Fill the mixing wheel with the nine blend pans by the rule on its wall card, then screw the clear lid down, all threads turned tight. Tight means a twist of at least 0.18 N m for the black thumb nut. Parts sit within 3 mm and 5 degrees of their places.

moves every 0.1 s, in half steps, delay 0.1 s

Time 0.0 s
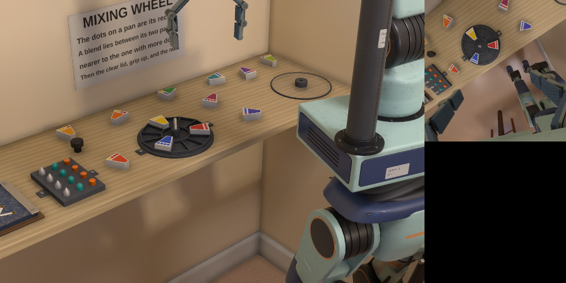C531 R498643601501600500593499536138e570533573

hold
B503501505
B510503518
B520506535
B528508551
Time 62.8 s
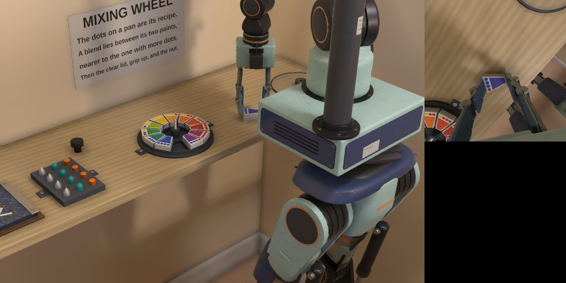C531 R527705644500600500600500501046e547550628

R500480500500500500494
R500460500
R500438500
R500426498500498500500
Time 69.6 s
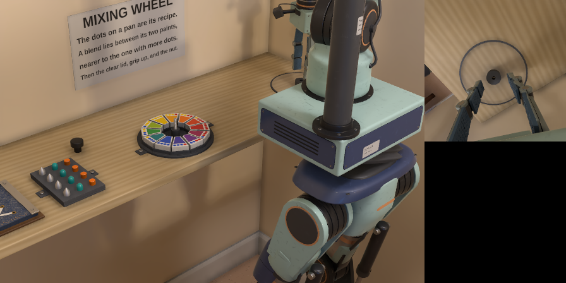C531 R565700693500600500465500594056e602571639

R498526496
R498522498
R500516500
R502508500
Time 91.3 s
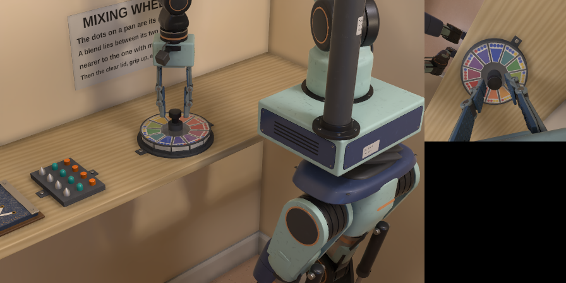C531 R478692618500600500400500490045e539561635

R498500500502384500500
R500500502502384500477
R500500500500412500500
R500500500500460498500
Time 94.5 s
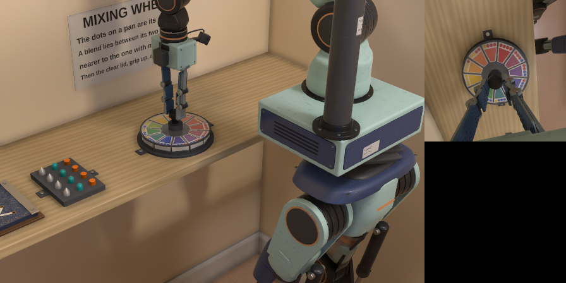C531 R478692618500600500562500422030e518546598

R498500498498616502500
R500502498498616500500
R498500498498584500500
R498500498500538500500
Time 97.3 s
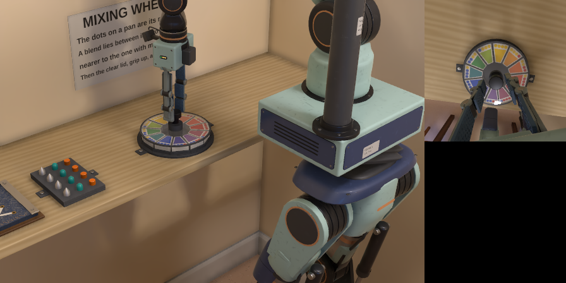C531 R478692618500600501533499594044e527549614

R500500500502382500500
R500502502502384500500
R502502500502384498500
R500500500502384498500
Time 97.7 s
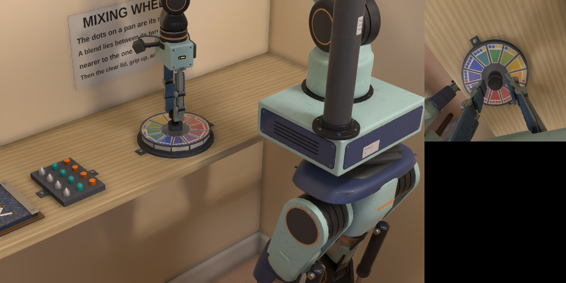C531 R478692618499600501447499585044e532552623

R500500500502382500500e525528544
R500500500502382500500
R500500502502384500500
R500500500502384498500
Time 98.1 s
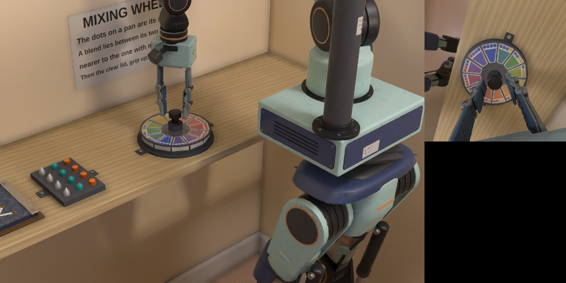C531 R478692618500600501401499512044e537558632

R500500500502384498500
R500500500500382498500e522536538
R500500500500382500478
R500502500500414500500
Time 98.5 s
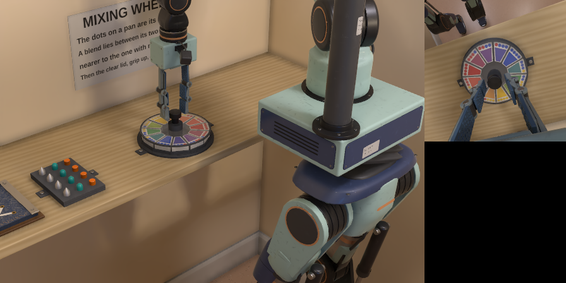C531 R478692618500600501428500430044e541565640

R502502500502462500500
R500500500
R500500500500500500500
hold
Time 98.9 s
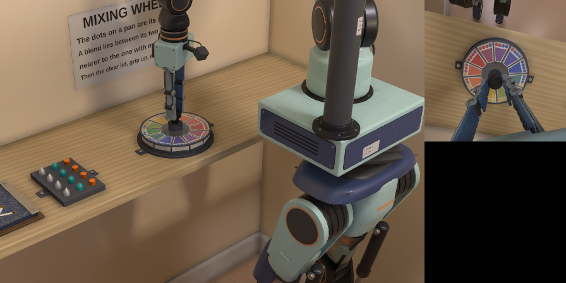C531 R478692618499600501461500408030e543568643

hold
R500500500500546500500
R500500500498590500500e488478481
R498500498498602500490
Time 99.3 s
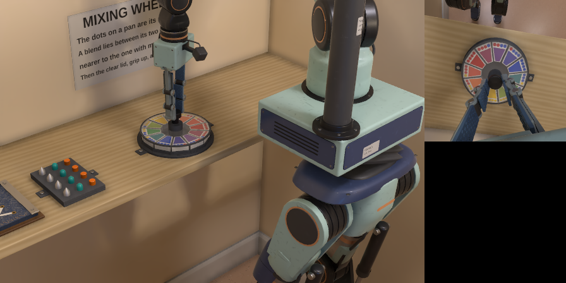C531 R478692618500600501449500414030e542566641

R498500498498604502500
R498500498498604502500e487474471
R498500498498604502500
R498500498498604502500
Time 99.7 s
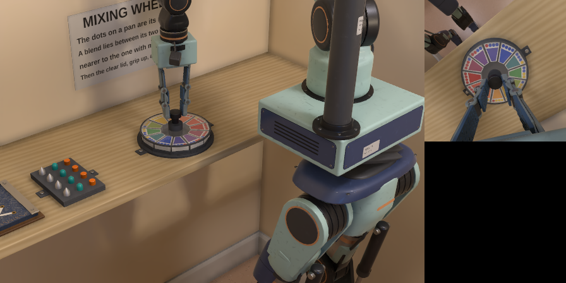C531 R478692618500600501403500476030e539561636

R498500498498604502500
R498500498498604502500e482478468
R498500498500604502500
R498500498500604502500
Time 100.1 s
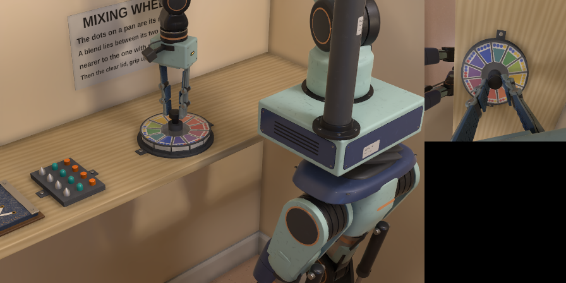C531 R478692618500600500415500552030e535555628

R496500498500604502500
R496500498500606502500e482484466
R496500498498606502500
R496500498498604502500
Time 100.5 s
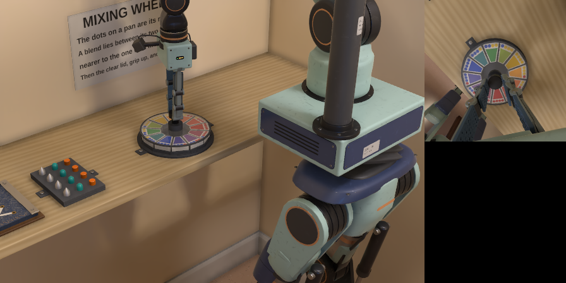C531 R479692618500600501478499598030e530551621

R496500498498602502500
R496500498498604502500
R496500498498604502500
R496500498498604502500
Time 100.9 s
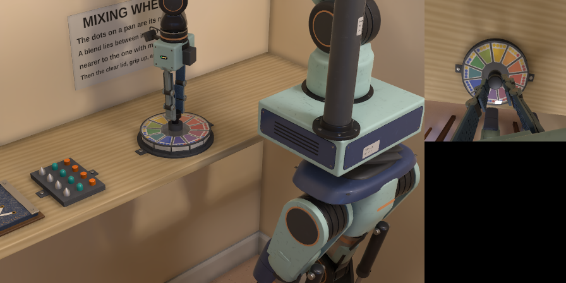C531 R479692618500600501554499584030e526549613

R496500498498606502500
R496500498498606502500
R498500498498604504500e489494475
R498500498500604504500
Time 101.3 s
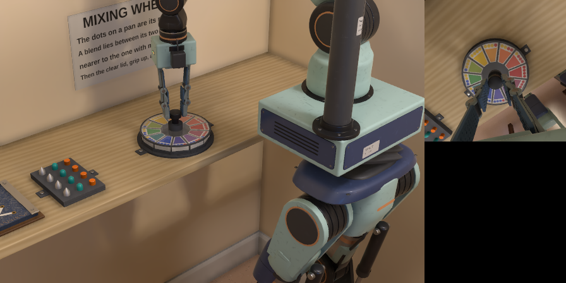C531 R478692618501600500598499520030e522547605

R498500498500604502500
R498500498498602502500
R498500498498604502500
R498500498500604502500
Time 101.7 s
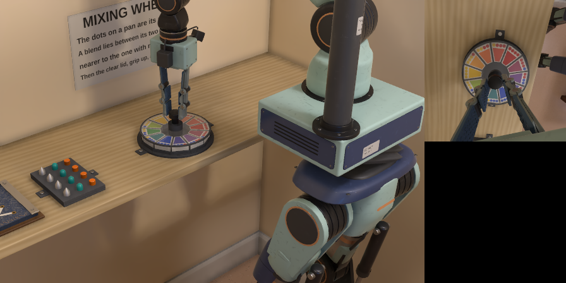C531 R478692618500600500583500444030e519546599

R498500498500604502500e485500471
R498500498500606502500
R498500498500602502500
R498500498498578500500
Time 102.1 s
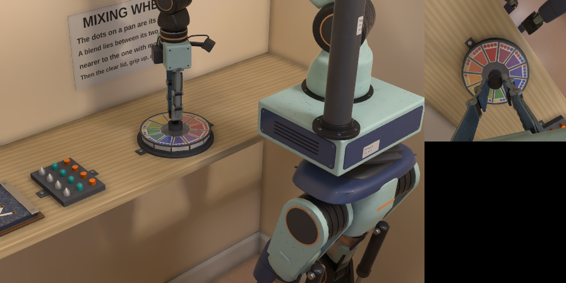C531 R478692618500600501518501402030e515546593

R498500498498554500500
R498500498498544500500
R498500498500542500500e490504479
R500500496500542500500e485506469
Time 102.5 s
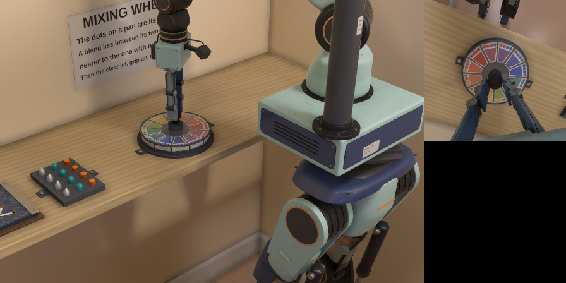C531 R478692619500600501470501405030e513547588

R500500496498542502500e480508462
R500500496498542502500e478510460
R500500496500540500500e480512462
R500500496500530500500
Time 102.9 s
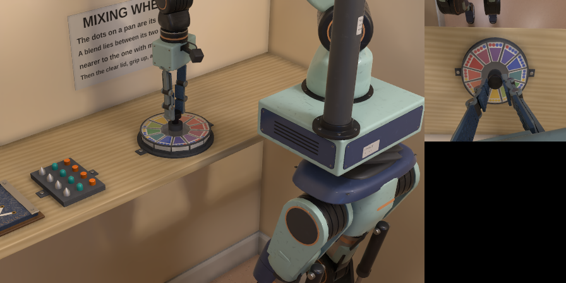C531 R478692619499600501441500419030e509548581

R500500496500520500500e490508479
R500500496498516498500
R500500496498516498500e488508481
R500500498500494502500e504496504
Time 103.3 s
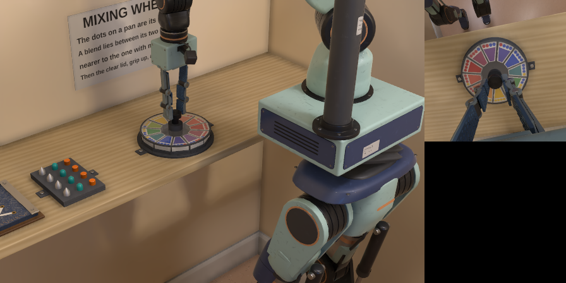C531 R478692619500600501428500431030e507550576

Re509494513
R500500498500492500500
hold
hold
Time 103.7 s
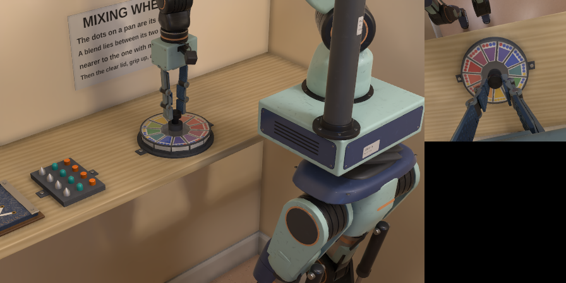C531 R478692619499600502429500430030e507550576

R500500500500500500500
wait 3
R500500500500500500526
hold
hold
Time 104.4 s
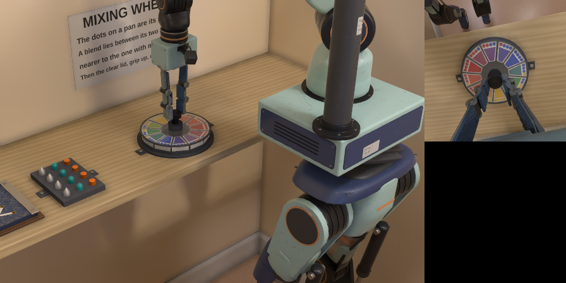C531 R478692619499600501429500430031e507550576

hold
hold
hold
R500496500
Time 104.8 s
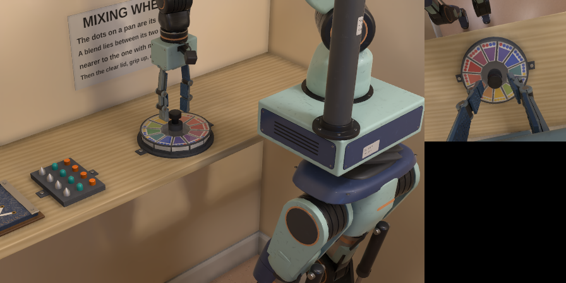C531 R478692619499600501429500430056e507550576

R500482500500498500500e504496483
R500462500e512490462
R502434498e522482445
R502416498e529480437
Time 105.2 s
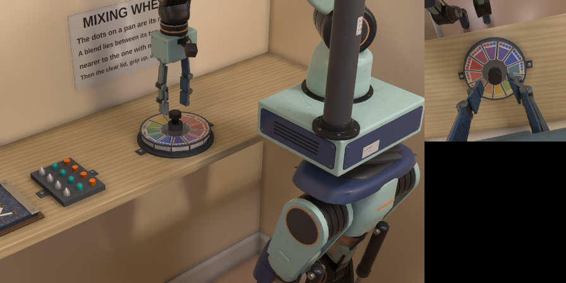C531 R478686619499600501430500429056e509548572

R500408498500500498500e531484434
R498418500e524492443
R498440500e511498455
R500466500e503504470
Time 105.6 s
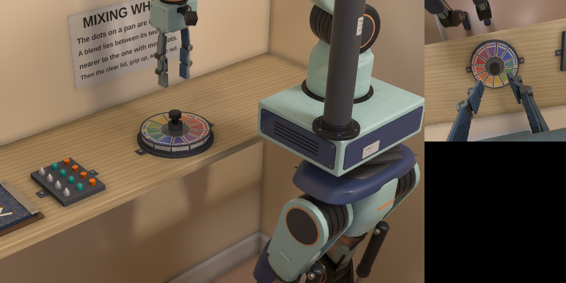C531 R478667619499600501429500429056e516544560

R500486502e499504486
Re498502496
hold
hold
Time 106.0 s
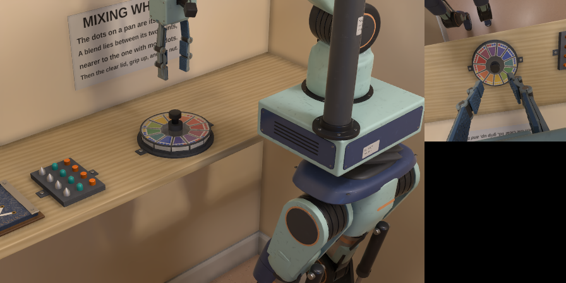C531 R478664619499600501430500429056e516545556

hold
hold
hold
hold
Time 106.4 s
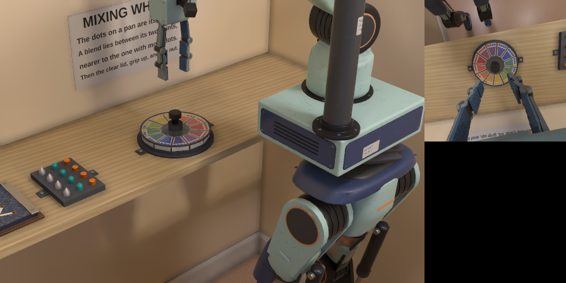C531 R478665619499600501430500429056e516545556

hold
hold
hold
hold
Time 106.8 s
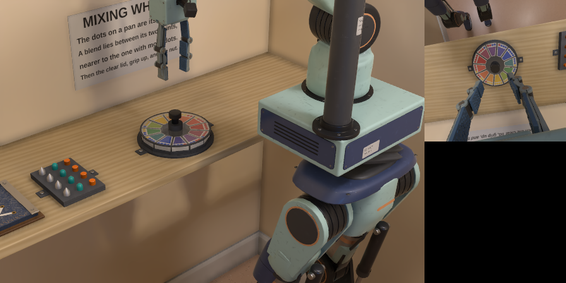C531 R478665619499600501430500429056e516545556

done
